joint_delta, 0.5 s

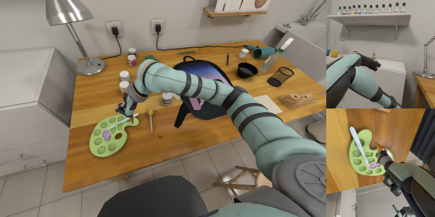R joints 68 38 -47 116 99 -80 -113, 461 55 162, 51 80 -32, -62 8 -78, 0, tips 59 77 67, 19 41 54, 4 38 45. L joints -48 52 25 125 46 16 58, 341 450 119, 74 -52 -43, -67 -62 -41, 81, tips 13 10 103, 18 -89 104, 3 -89 105. Torso joints 170. Base. Head -17 44. Camera 183 -23 522, 52 -21 -83, -29 -96 7

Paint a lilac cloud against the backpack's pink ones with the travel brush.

R392693598582552541471500t495503500i500501496m500503499 L500500500500500500500500 B500500500 E499500
